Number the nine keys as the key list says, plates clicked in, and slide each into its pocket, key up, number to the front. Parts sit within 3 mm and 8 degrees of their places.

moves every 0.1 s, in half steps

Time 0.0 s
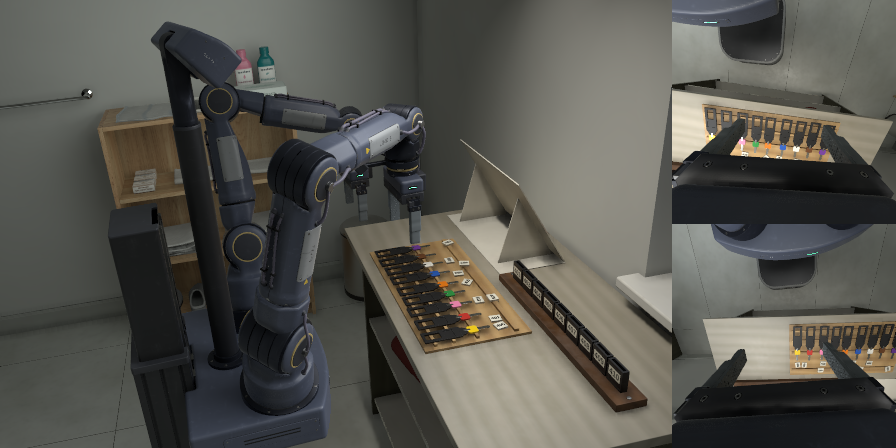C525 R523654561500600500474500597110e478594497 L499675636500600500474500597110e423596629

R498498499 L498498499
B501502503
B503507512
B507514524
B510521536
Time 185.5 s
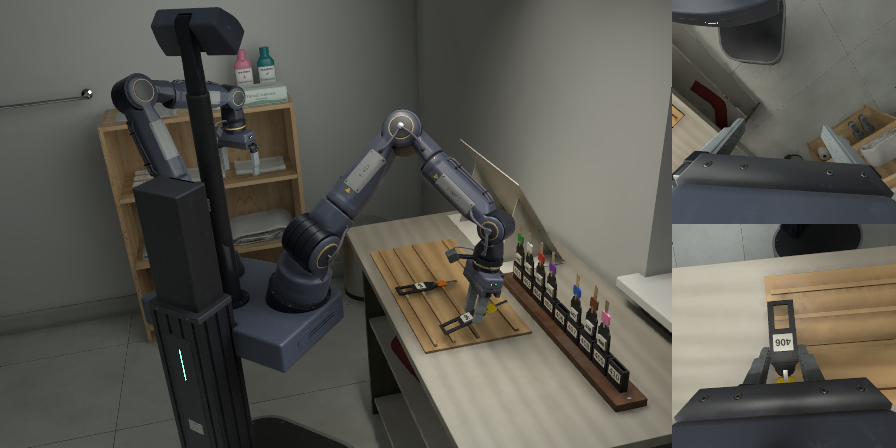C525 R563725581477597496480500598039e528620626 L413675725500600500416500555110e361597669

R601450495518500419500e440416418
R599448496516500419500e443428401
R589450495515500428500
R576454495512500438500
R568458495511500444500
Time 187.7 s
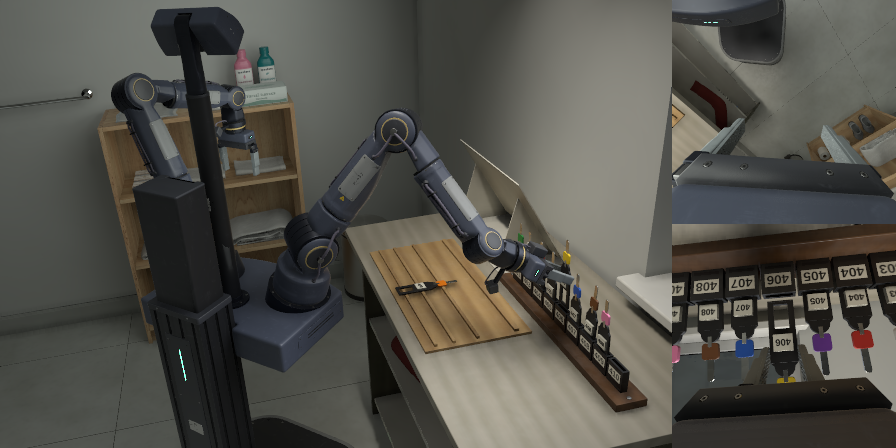C525 R616700580586549517480500598039e524611598 L413675725500600500416500555110e361596670

R497508499501500502500
R497518499
R497526499
R497534499
R497536499
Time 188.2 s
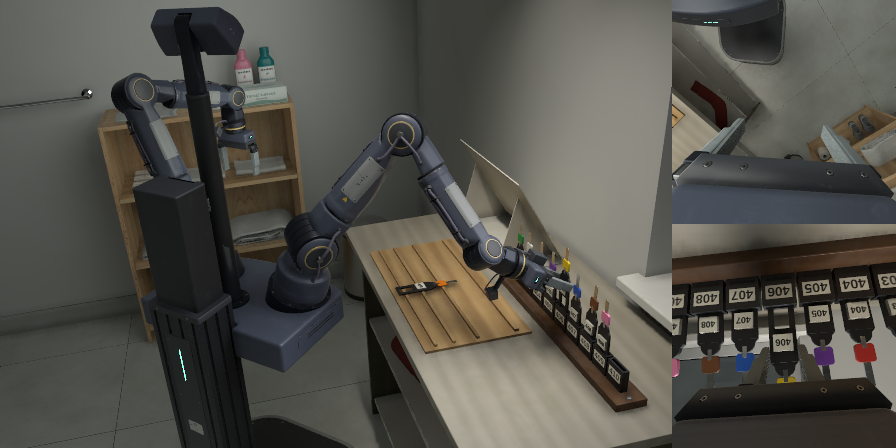C525 R616706580585549517481500598039e529615600 L413675725500600500416500555110e361596670

R497538499
R497536499
R497526499
R497514499
R497506499
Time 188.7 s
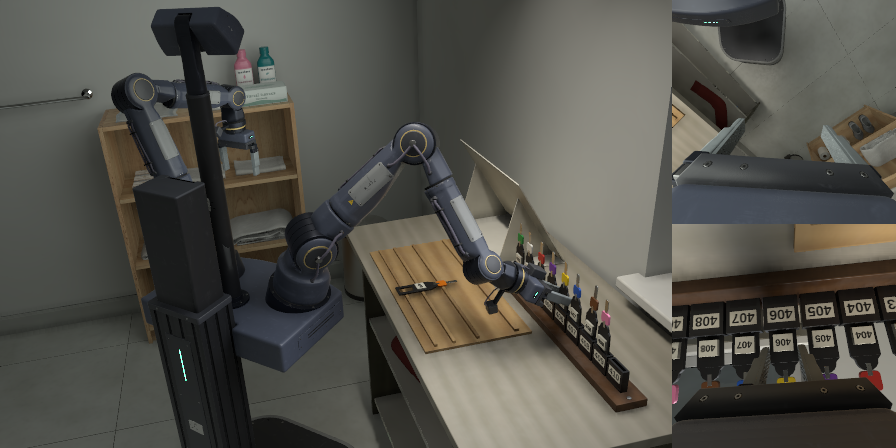C525 R616714580585549517480500598039e534621601 L413675725500600500416500555110e361596670

hold
hold
hold
R497498499500500500500
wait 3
R497498499500500500510
R497498499500500500507
hold
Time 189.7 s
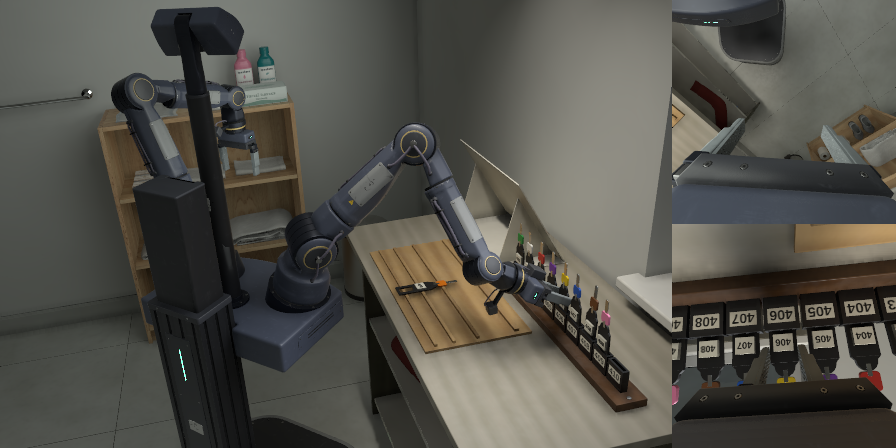C525 R616714580586549517480500598039e534621601 L413675725500600500416500555110e361596670

hold
hold
hold
R494498500
R478494497
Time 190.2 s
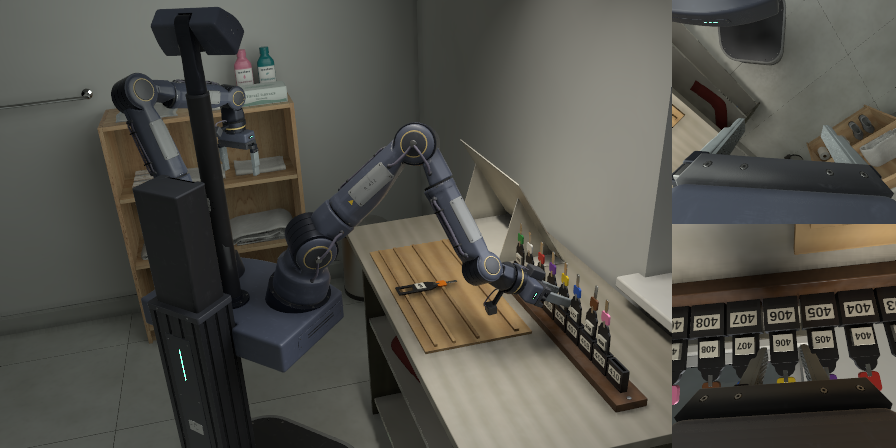C525 R615714580585549517480500598046e534621601 L413675725500600500416500555110e361596670

R461492498499498504500
R447494504499498511500
R434502523499498523500
R427514553496496541500
R423520569494494552500
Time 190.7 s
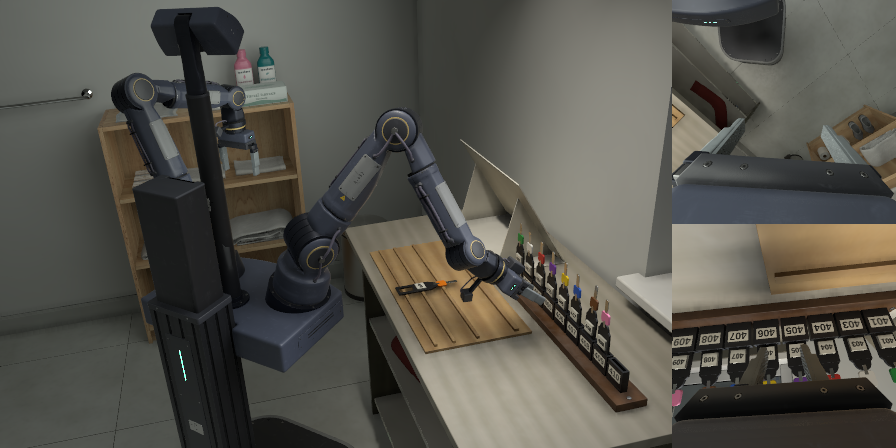C525 R601715585575563518479497598046e525611600 L413675725500600500416500555110e361596670

R435518560492496547500
R446514547493498538500
R451512545494498535500e478486522
R449512545495498537500e487494563
R441516552494498542500e491504597
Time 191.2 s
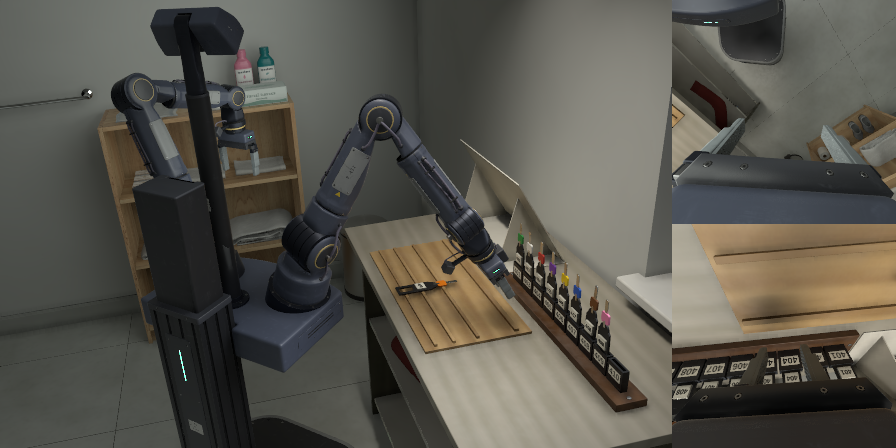C525 R587719600547587516477495597046e515605604 L413675725500600500416500555110e361596670

R430516558492500547500
R423516562489500552500
R410518575486500561500
R398518583484500568500e490554627
R388516588479500572500
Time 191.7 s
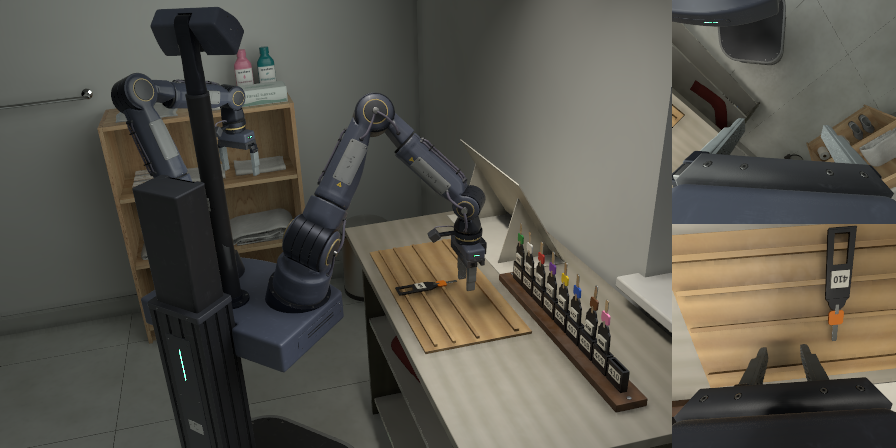C525 R562724620492600503480495598046e512612635 L413675725500600500416500555110e361596669

R388514588478500570500
R399512578481498560500
R418514566486498549500e502550552
R443520545493498532500e506542538
R470524524499500515500
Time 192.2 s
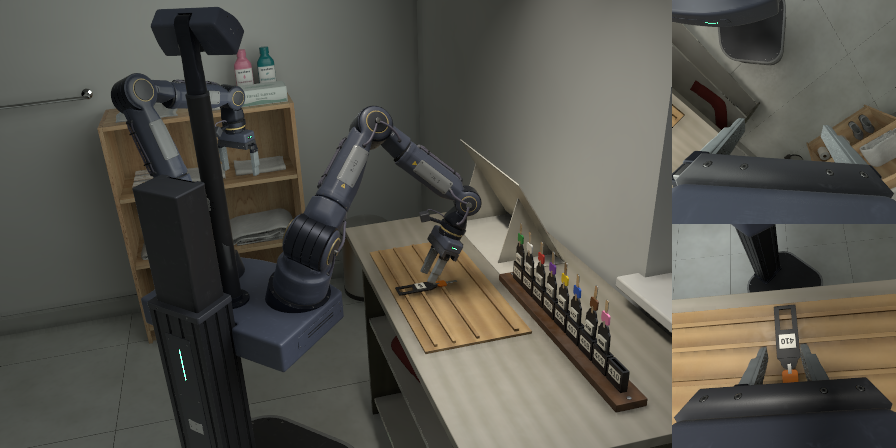C525 R542728637452587489479501598046e511626653 L413675725500600500416500555110e361596669

R488520508
R497514503
R500506500
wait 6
R499500498
hold
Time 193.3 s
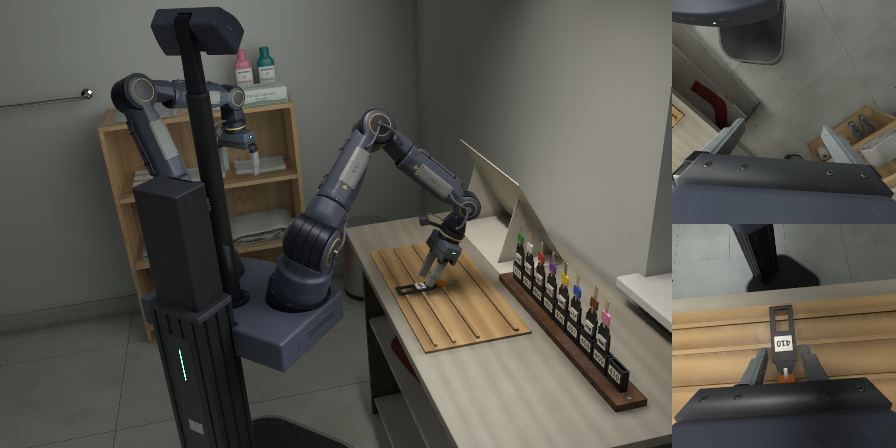C525 R541731638451587490480500598046e513628654 L413675725500600500416500555110e361596669

hold
hold
R499502498
R499508498
R499516498
R499520498
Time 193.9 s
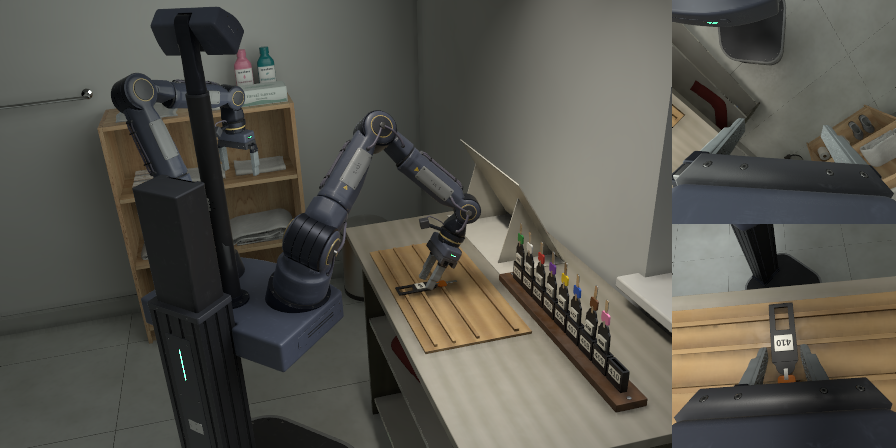C525 R541733638451587490480500598046e514629655 L413675725500600500416500555110e361596669

R499518498
R499510498
R499504498
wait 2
R499500498500500500460
R499500498500500500460
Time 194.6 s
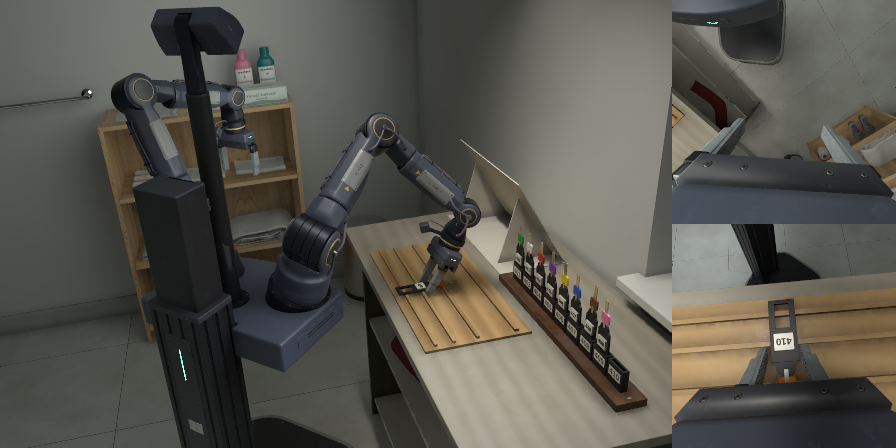C525 R542736637451587490480500598046e515631655 L413675725500600500416500555110e361596669

R497498499500500500460
hold
R500498500500500500461
hold
R499498498
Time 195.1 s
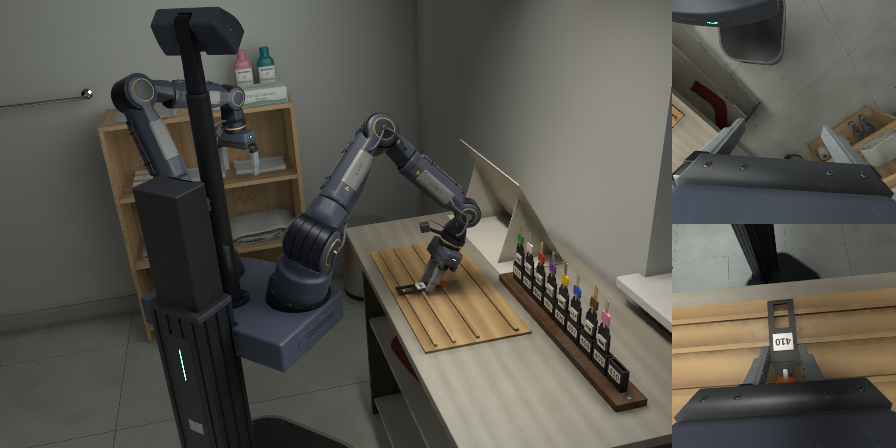C525 R542736637451586490480500598039e515631655 L413675725500600500416500555110e361596669

R497486499
R499474498
R503464491501500496500
R512460477501500491500
R528464455503500484500e491468478
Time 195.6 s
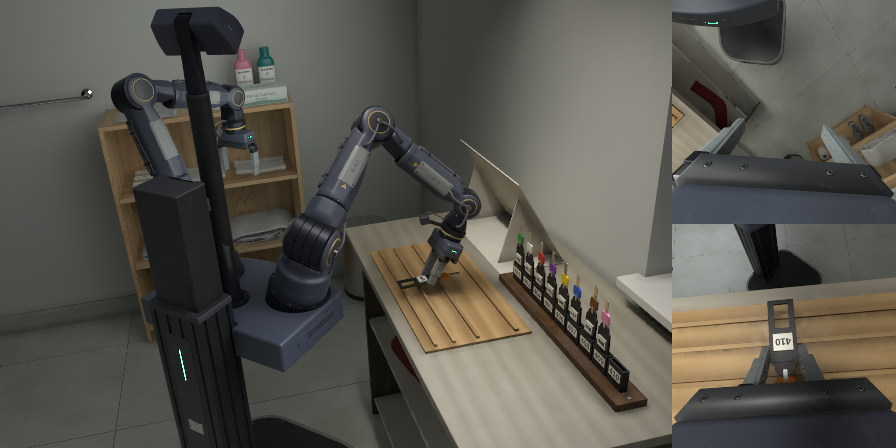C525 R543728634455589491480500598039e512625652 L413675725500600500416500555110e361596669

R546470433505500475500e497466470
R558472412506500467500e502460453
R568470398508500460500e504454440
R572470395508500460500e506456433
R573468393508500458500e508458426
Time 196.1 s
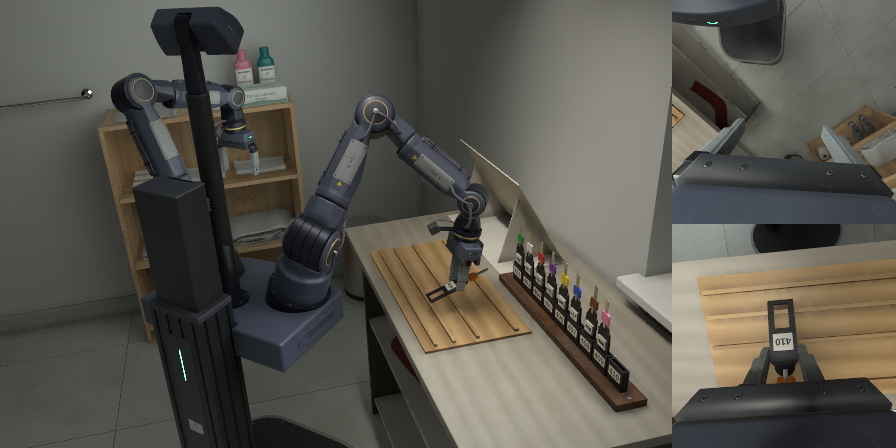C525 R560720610486599497480500598039e513615639 L413675725500600500416500555110e361596669

R573468393508500458500e508462420
R572468395508500458500e508466413
R572470395508500458500e508470407
R572470395508500458500e510476400
R570472398508500460500e510484400
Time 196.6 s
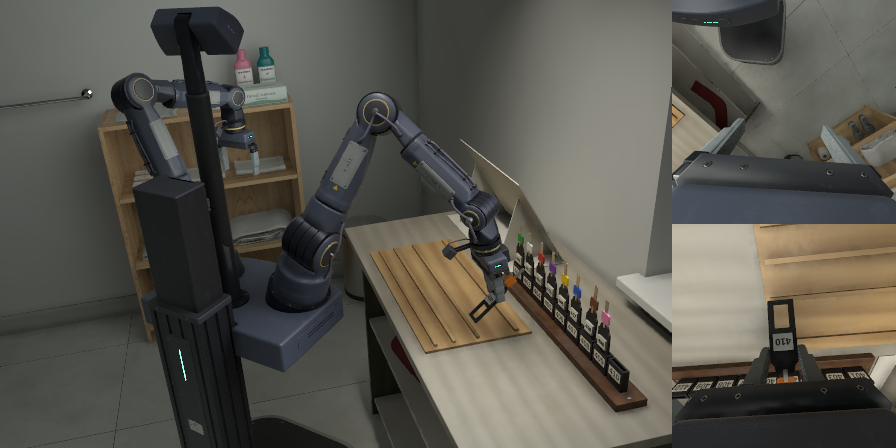C525 R578714585520598504480500598039e515606615 L413675725500600500416500555110e361596669

R573470393509500457500e511494402
R573470393509500457500e517506415
R571470393509500457500e527518426
R570472398508500458500e537528438
R572474395508500458500e547540443
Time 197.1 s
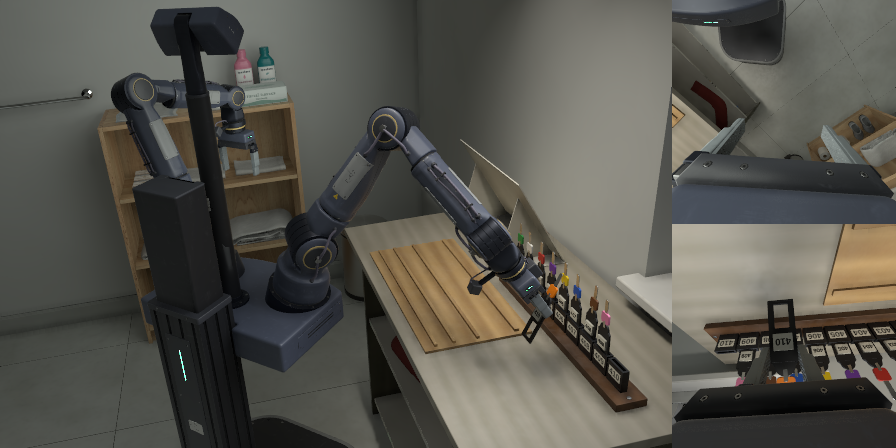C525 R597706557554583511480500598039e521609594 L413675725500600500416500555110e361596670

R572474395509500457500e553554443
R568476398509500457500
R567476401510500459500
R563480408509500462500
R554486432507500468500
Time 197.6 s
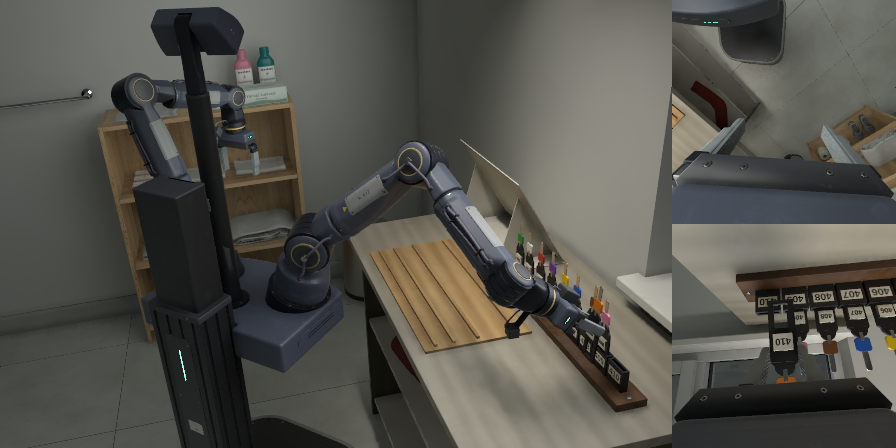C525 R615700530580558516480501598039e534624578 L413675725500600500416500555110e361596670

R547492458505500477500
R544498486505500488500
R539502504
R530502509
R519500507
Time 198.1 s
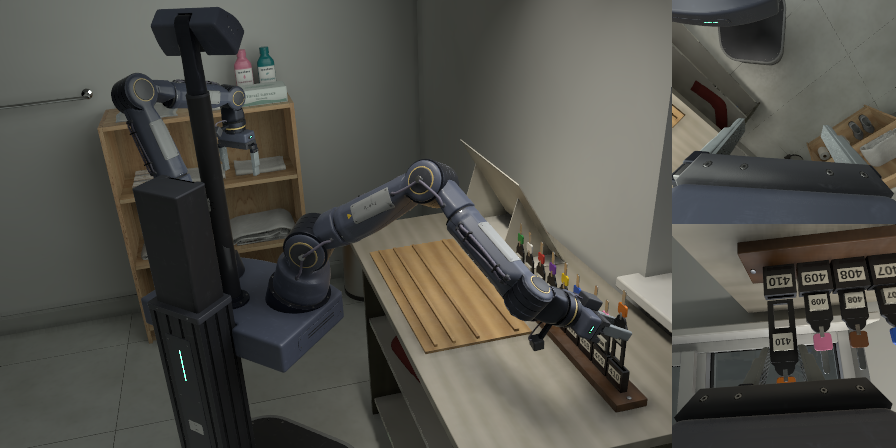C525 R626700525586549517481500598039e538633572 L413675725500600500416500555110e361596670

R509500503
hold
hold
R496498501
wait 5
R496496499
hold
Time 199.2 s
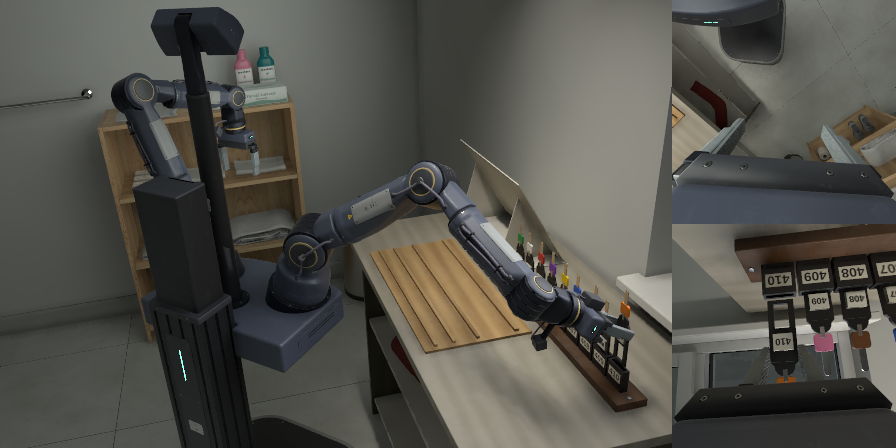C525 R627700525585549517480500598039e539634572 L413675725500600500416500555110e361596670

hold
hold
R496502501
R496506501
R498516501
R498524501499498498500
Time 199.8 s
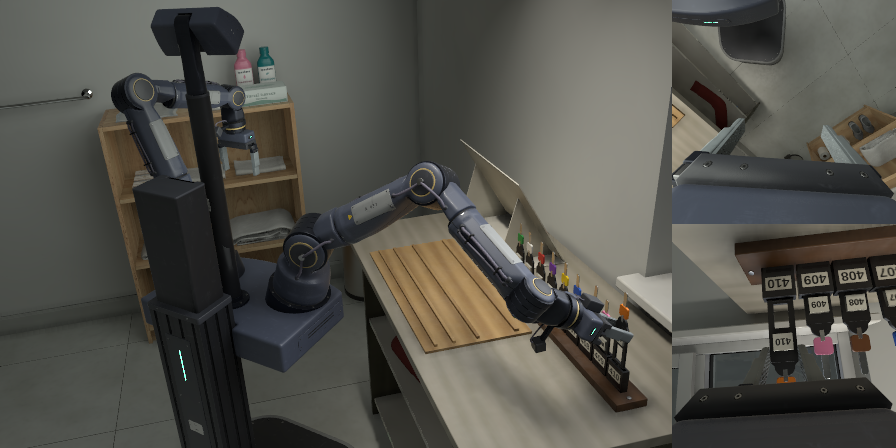C525 R627701525586549517481500598039e539635572 L413675725500600500416500555110e361596670

R498530501
R496534499500500500500
R496538499
R496538499
R496526499
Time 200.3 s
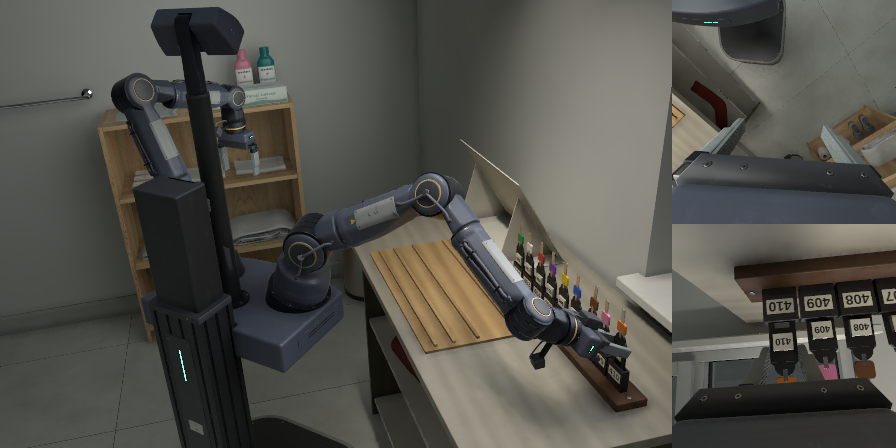C525 R627711525586548518480500598039e541640570 L413675725500600500416500555110e361596670

R496514499
R496506499
hold
hold
R496498499500500500510
R496498499500500500507
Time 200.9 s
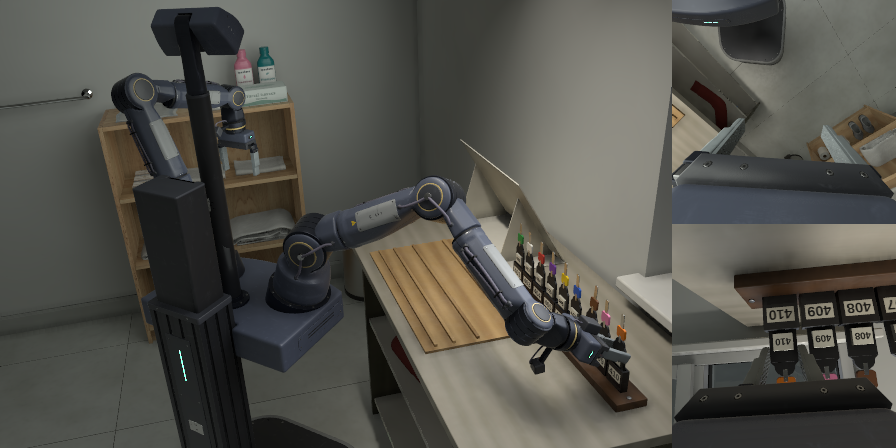C525 R627714525586548517480500598039e542642570 L413675725500600500416500555110e361596670

hold
hold
R496496499
R487494498
R471490495
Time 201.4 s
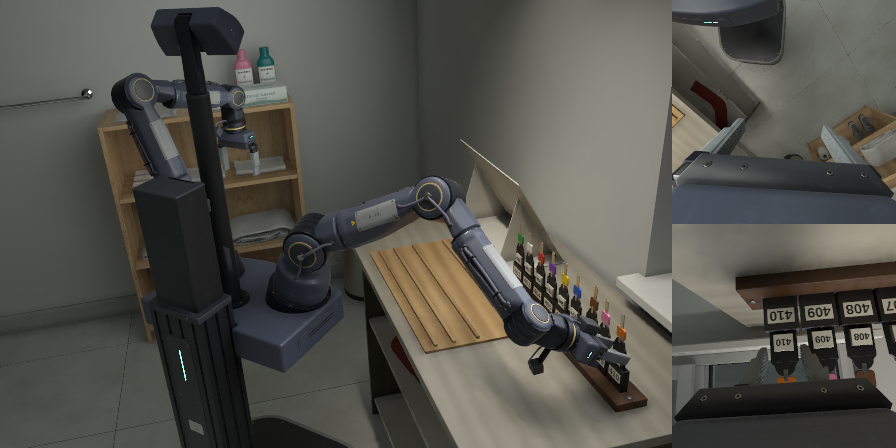C525 R626714525586548517480500598046e541641570 L413675725500600500416500555110e361596670

R455480491
R442472489e485468505
R435456487
R433442486
R430434485
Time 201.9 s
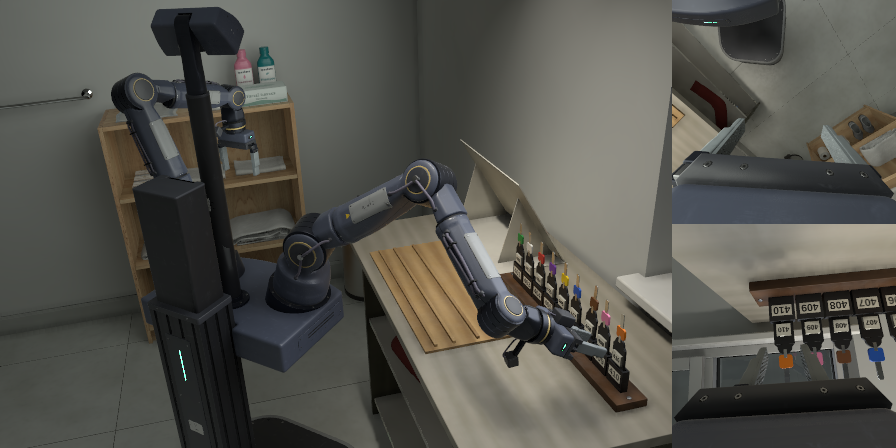C525 R611705522586548517480500598046e536631570 L413675725500600500416500555110e361596670

R431434486
R446448490
R467468494
R485486499
hold
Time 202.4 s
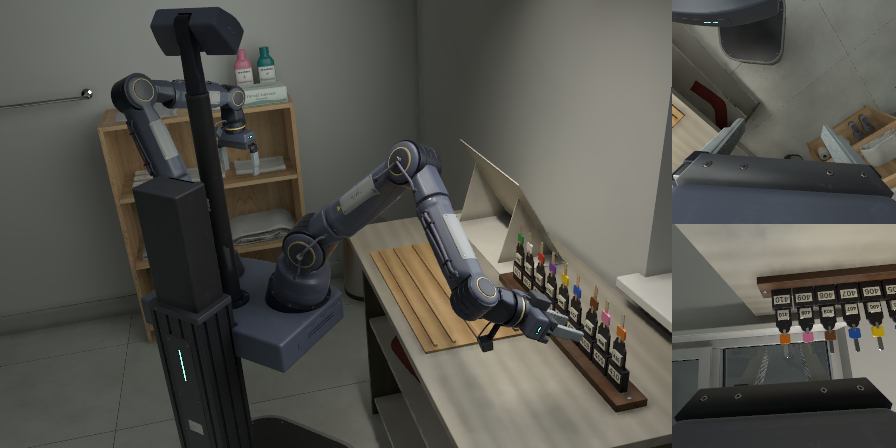C525 R600694520586548517480500598046e529622571 L413675725500600500416500555110e361596670

hold
hold
hold
R503504510
R510512524499500503500
R520524548
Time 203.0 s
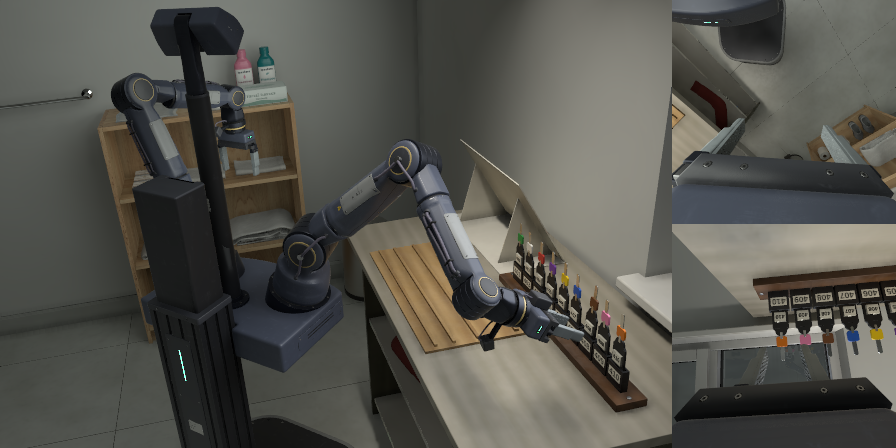C525 R601696523585549517480500598046e529622572 L413675725500600500416500555110e361596670

R528536569499500504500
R537548583
R539552590499500504500
R537552589499500504500
R533542576499500504500
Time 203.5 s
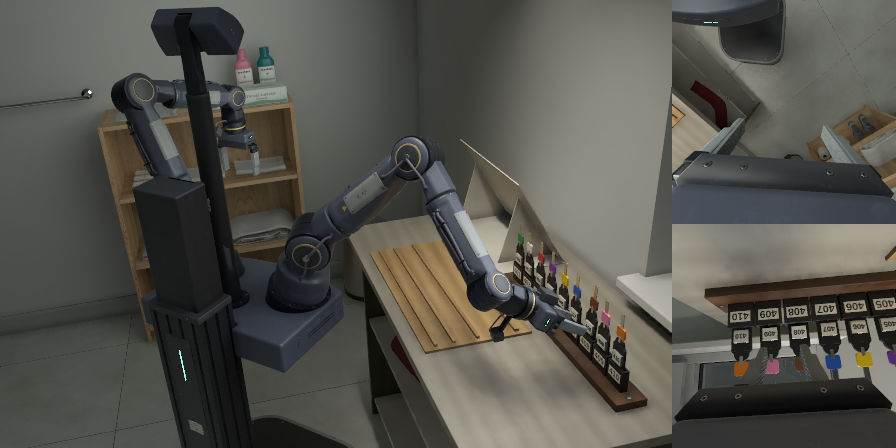C525 R610708543584552517480500598046e532622580 L413675725500600500416500555110e361596670

R522532556
R513518534
R504506513
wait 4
R498498501
R501500502
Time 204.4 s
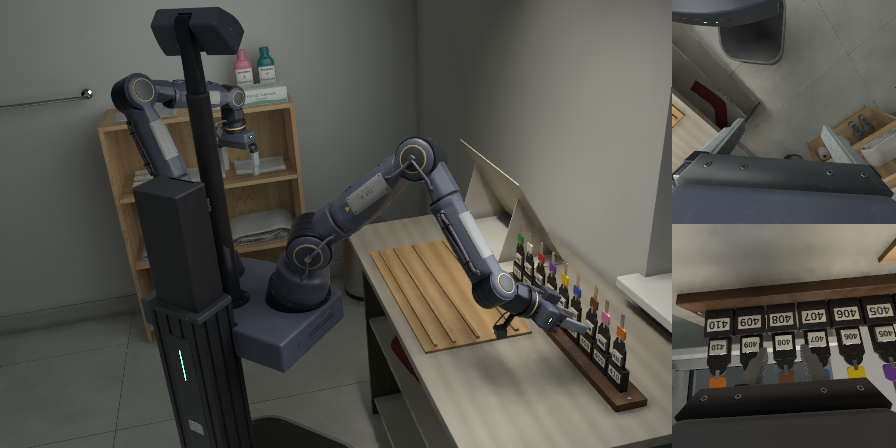C525 R614713552583553517480500598046e534623583 L413675725500600500416500555110e361596670

R509500503
R518500503
R527500506
R532502507498502501500
R525502507
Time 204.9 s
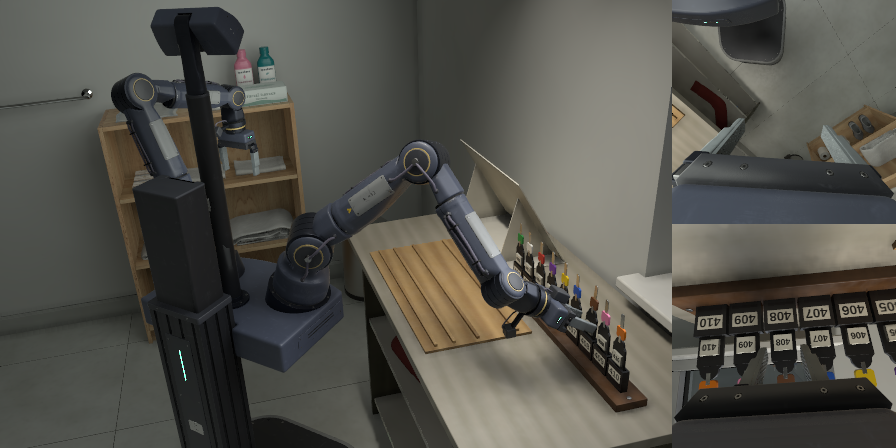C525 R620714553583554517480500598046e537626584 L413675725500600500416500555110e361596670

R514500504500500500500
R506498498
hold
hold
hold
R498496501500500500460
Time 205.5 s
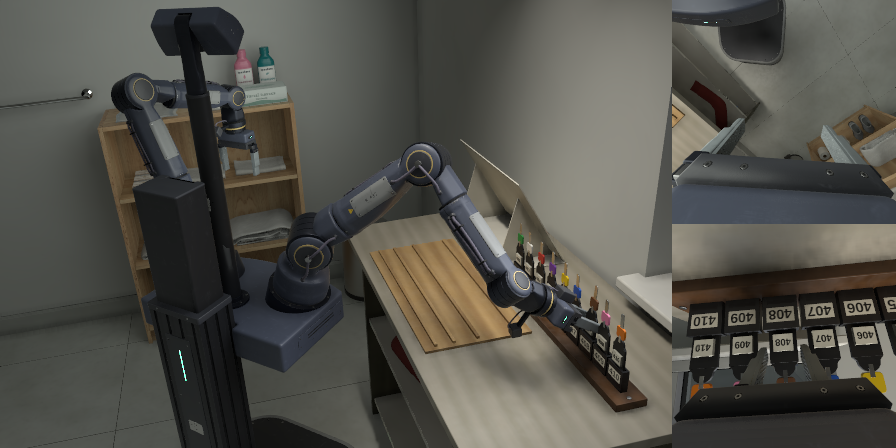C525 R623714553583554517480500598046e537627584 L413675725500600500416500555110e361596670

R498496501500500500460
R497498499500500500460
hold
R496498501500500500460
hold
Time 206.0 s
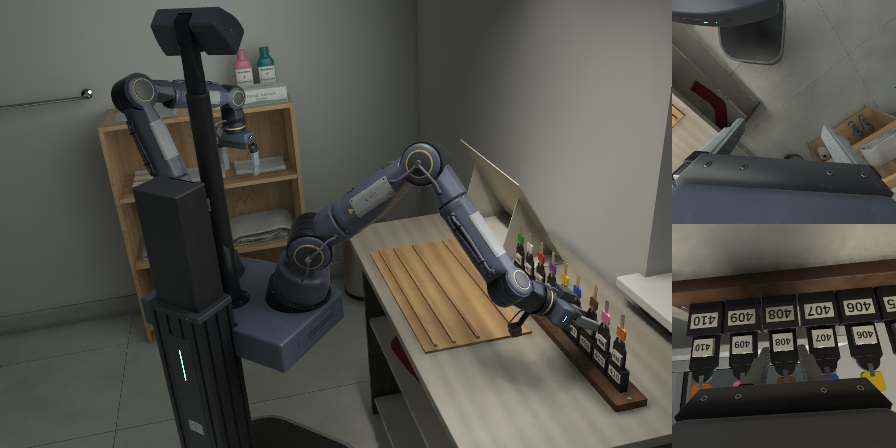C525 R623714553583554517480500598039e537627584 L413675725500600500416500555110e361596670

R497496499
R497494499
R496492499501500497500
R493492498502500493500
R492496496501500491500
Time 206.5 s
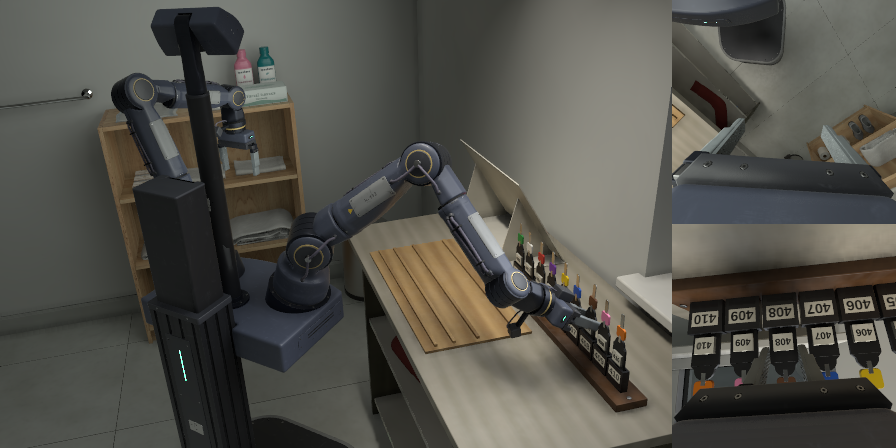C525 R622713553584551517480500598039e537626584 L413675725500600500416500555110e361596670

R493498498500500494500
R496502499
R496502499
R496502499
hold
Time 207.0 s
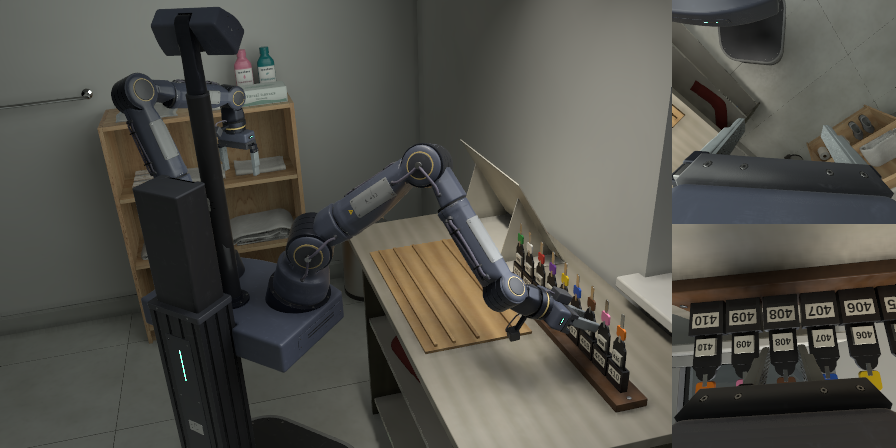C525 R622714553585549517480500598039e538627583 L413675725500600500416500555110e361596670

R497500499500500500500
hold
hold
R496498501500500500510
R496498501500500500507
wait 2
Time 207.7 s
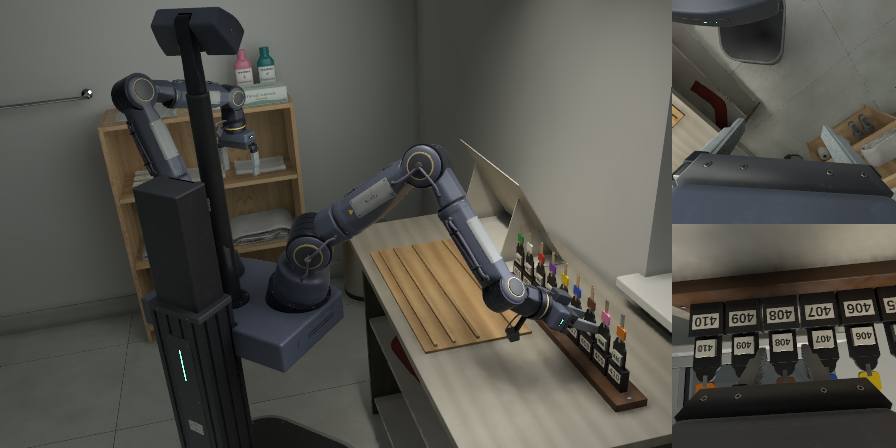C525 R621714553585549517480500598049e538627583 L413675725500600500416500555110e361596670

hold
hold
R491496497
R475494495
R463482497
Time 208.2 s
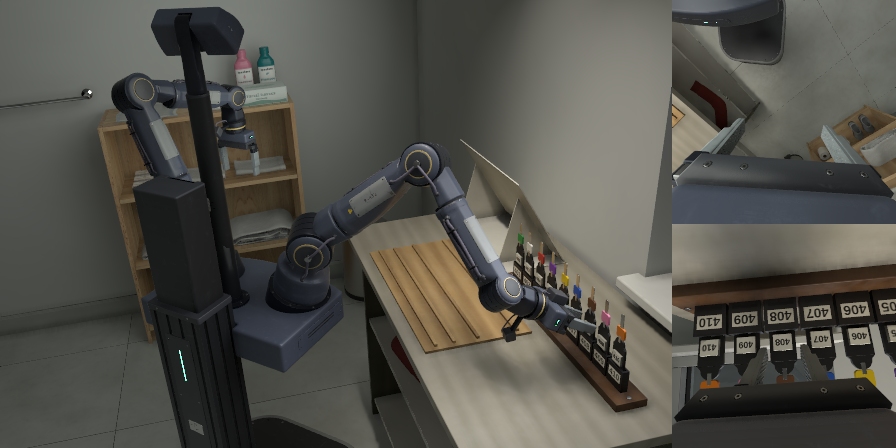C525 R618714552585549517480500598046e537626583 L413675725500600500416500555110e361596670

R458464505
R464432526
R477396552
R486370574
R484366583
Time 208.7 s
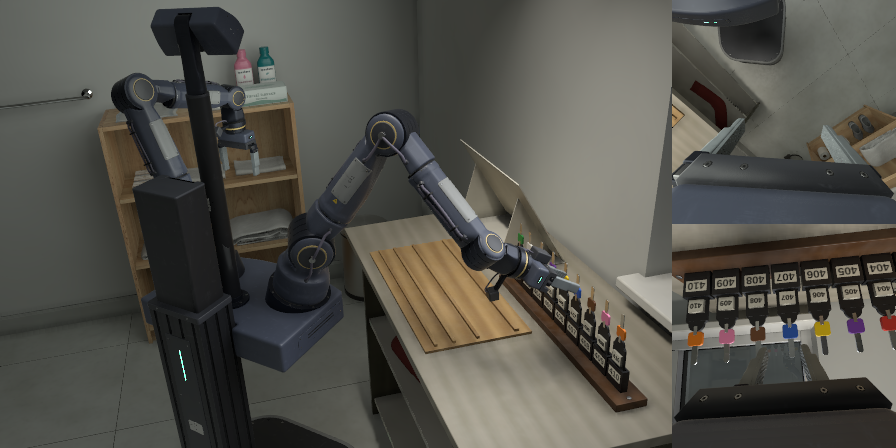C525 R612690565585549517480500598046e520608587 L413675725500600500416500555110e361596670

R482366588501500497500
R479382584
R479400584
R477414585
R477432581
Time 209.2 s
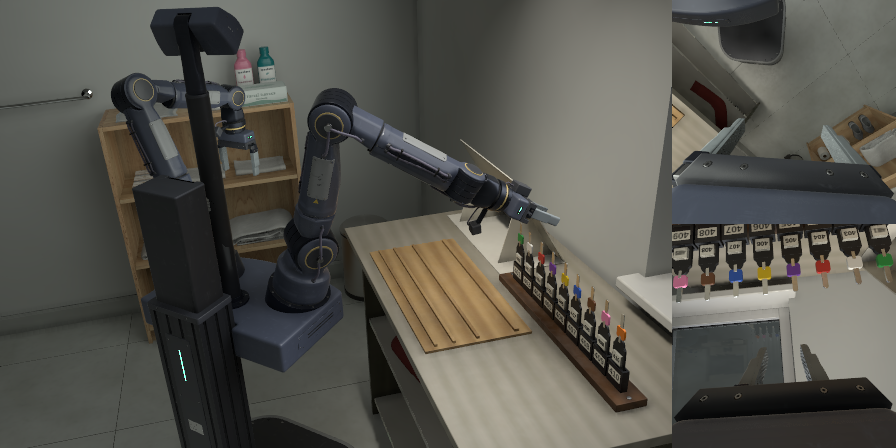C525 R606662587586548517481500598046e490595581 L413675725500600500416500555110e361596670

R478450576
R479468572501500497500
R478488570
R480510567
R480532563
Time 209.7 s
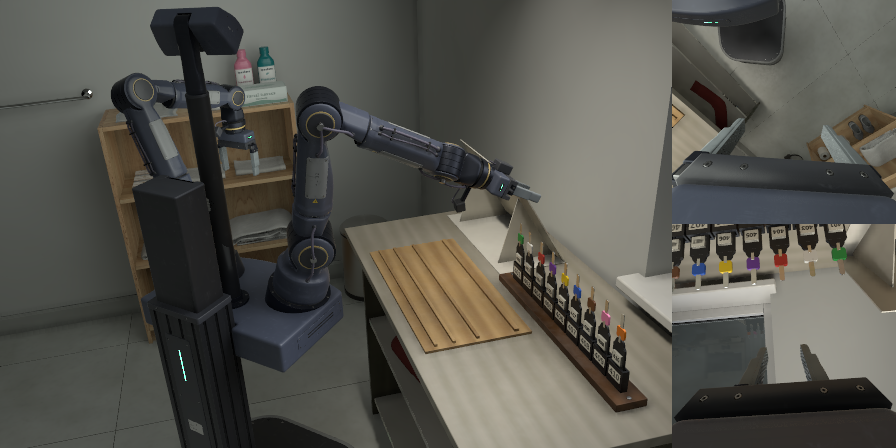C525 R601659606587547517481500598046e483594581 L413675725500600500416500555110e361596670

R484552555
R487568544
R489584539499500498500
R492610534499500498500
R495636531
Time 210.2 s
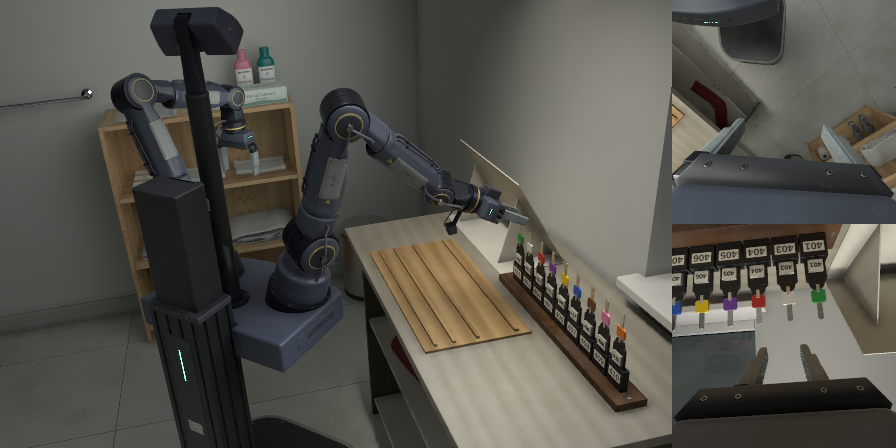C525 R599682617587546517481501598046e496597584 L413675725500600500416500555110e361596669

R499654523502498499500
R500654515e635568562
R500620506e608568543
R500574500e567550525
R497536499
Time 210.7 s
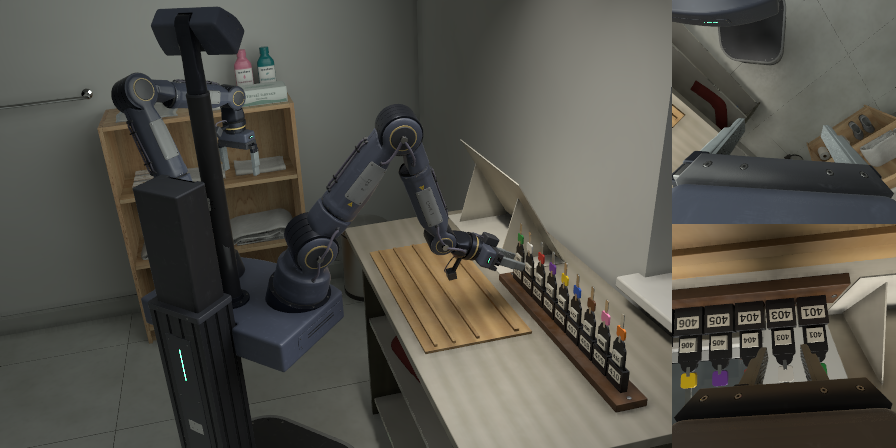C525 R599713620587546518480500598046e524611597 L413675725500600500416500555110e361596669

hold
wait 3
R499498498
hold
R499498496
R501498496
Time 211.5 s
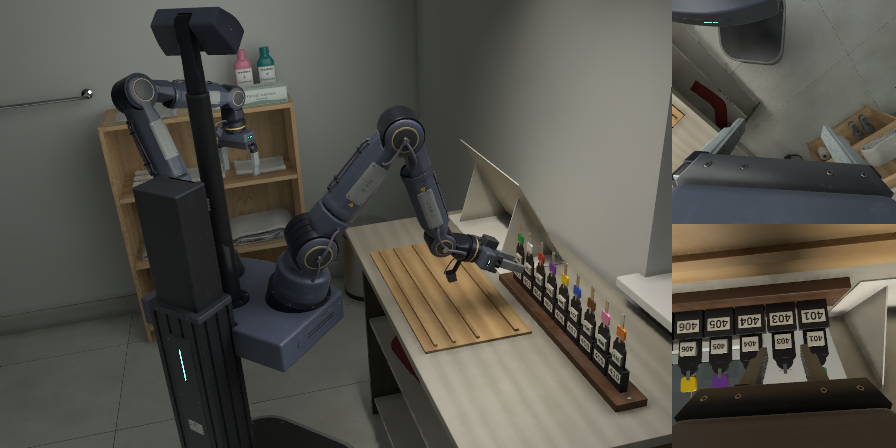C525 R599713620587546518480500598046e525612598 L413675725500600500416500555110e361596670

hold
hold
hold
R499498498501500497500
R501498497
R508500499
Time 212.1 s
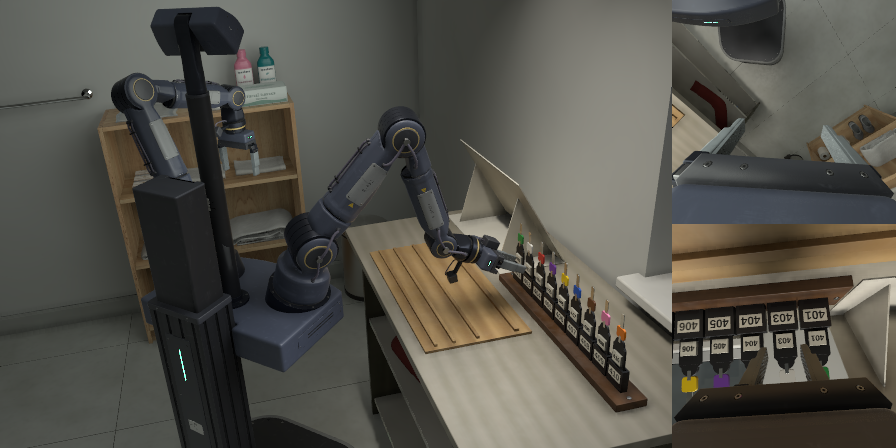C525 R600713619587545518480500598046e526612598 L413675725500600500416500555110e361596670

R518500503
R527502506
R532502507
R527502504
R515500501
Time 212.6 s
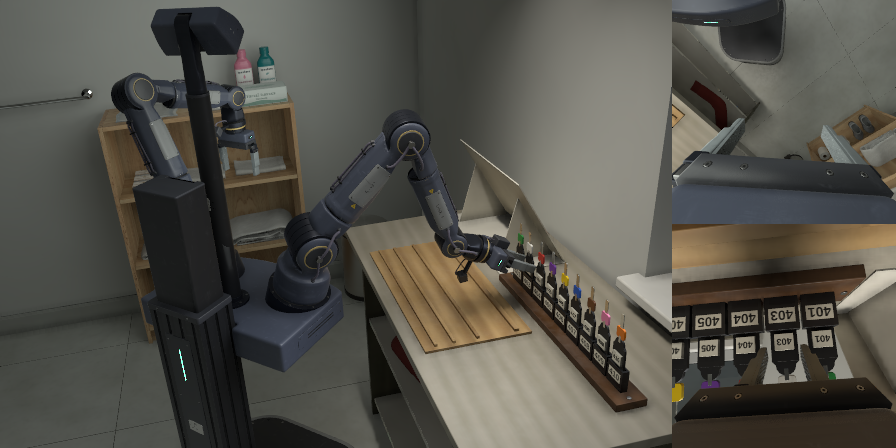C525 R607714621587545518480500598046e528615599 L413675725500600500416500555110e361596670

R506498500
hold
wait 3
R498498501
R496498501
hold
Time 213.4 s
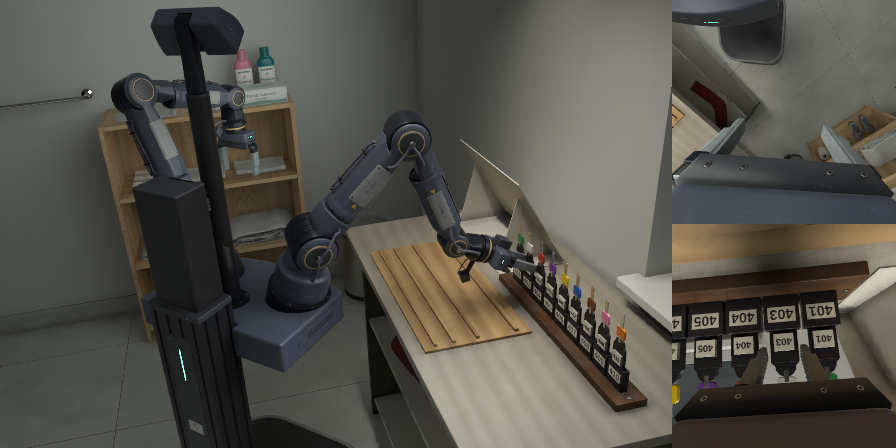C525 R607714621587545518480500598046e529615599 L413675725500600500416500555110e361596669

hold
hold
R499498498500500500460
R499498498500500500460
R497498499499500498460
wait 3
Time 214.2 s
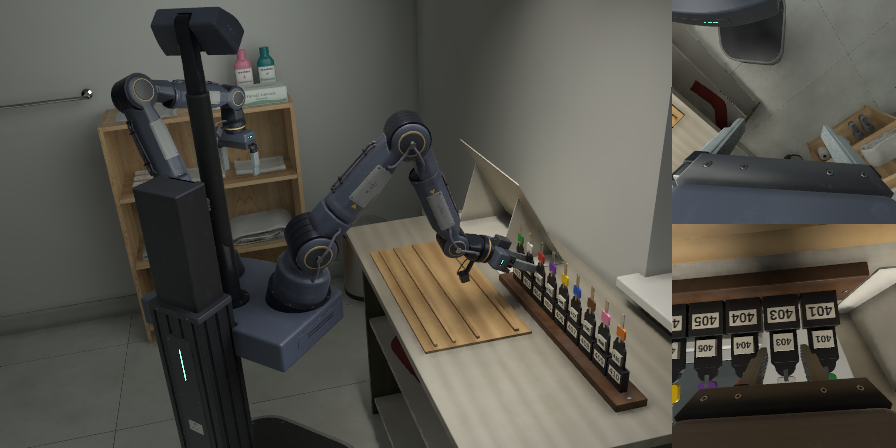C525 R607714621588545518480500598046e529615600 L413675725500600500416500555110e361596669

hold
R499498498500500500460
R499498498500500500490
R499498498500500500490
R498496501500500500490
R498494501
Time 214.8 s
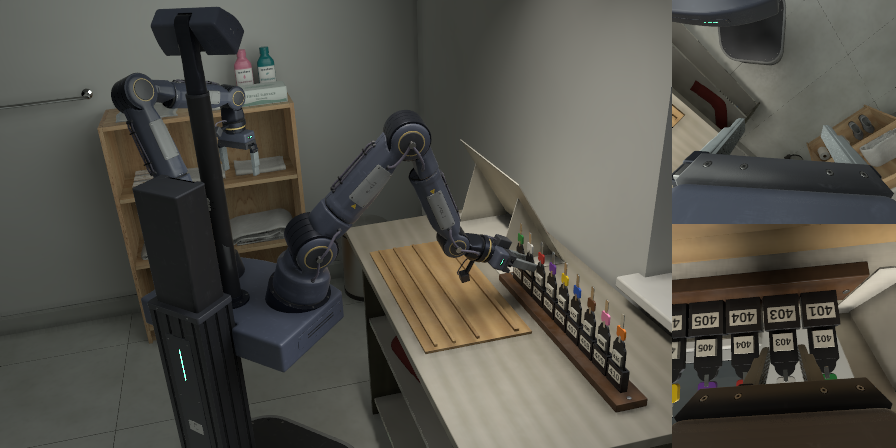C525 R607714621588545518480500598039e529615599 L413675725500600500416500555110e361596669

R499494498501500502500
R499496498499500504500
R499498498499500504500
R500502500499500504500
hold
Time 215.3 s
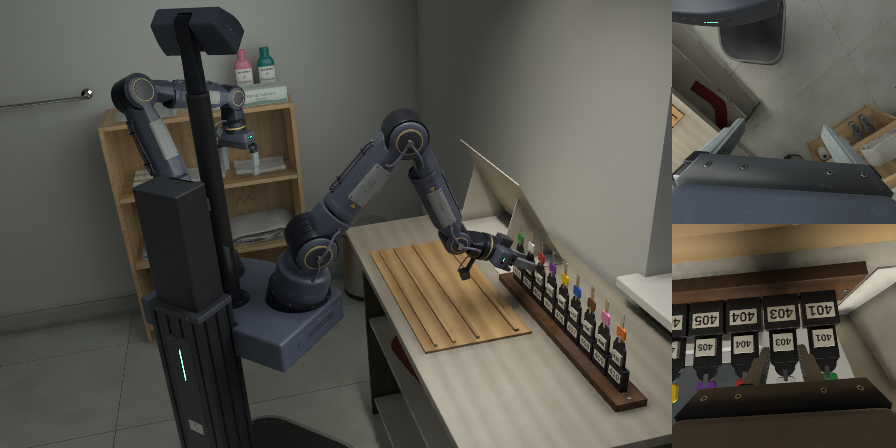C525 R608714621586548518480500598039e528614599 L413675725500600500416500555110e361596669

R499504498
hold
R497502499
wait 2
R497502499501500502510
R497502499501500502507
hold
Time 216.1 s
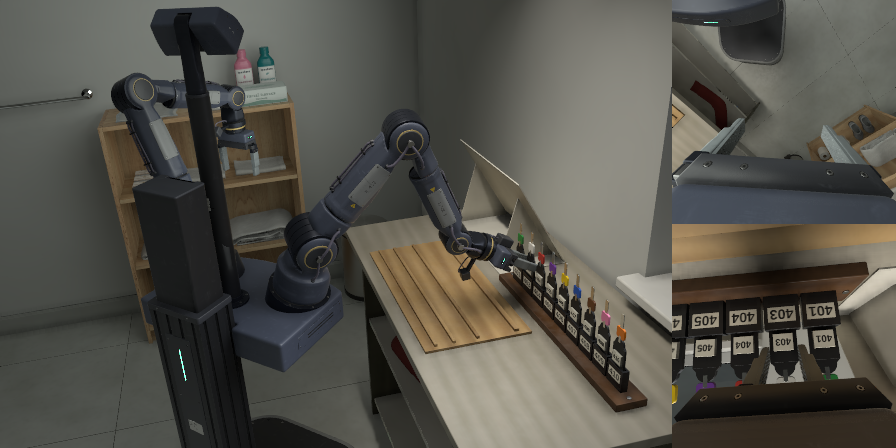C525 R608714621586548517480500598039e528614599 L413675725500600500416500555110e361596670

hold
hold
hold
R491496497
R480496496
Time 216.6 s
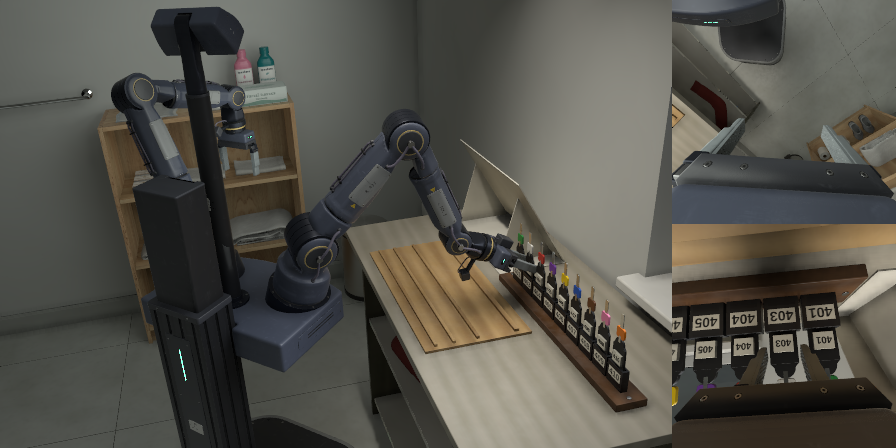C525 R607714621586549518480500598046e528614599 L413675725500600500416500555110e361596669

R466490492
R453484485
R451468478
R454450473
R458434467
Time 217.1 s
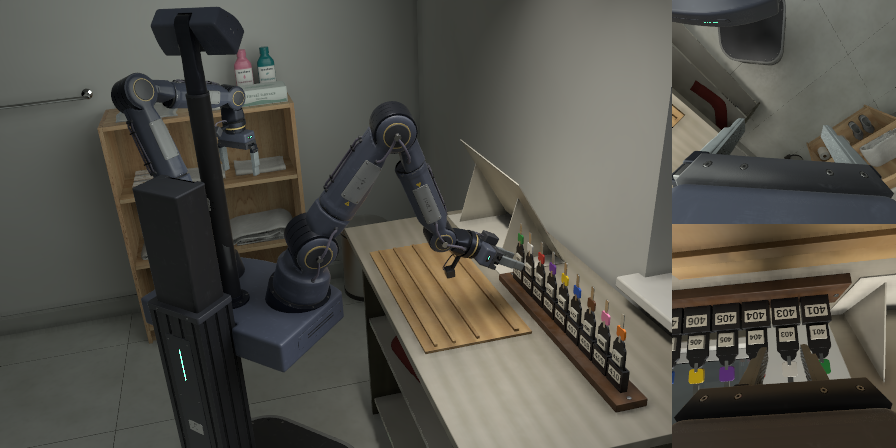C525 R597708617586549517480500598046e519607594 L413675725500600500416500555110e361596669

R459428465
R465438469
R476458478
R488478487
R496490495
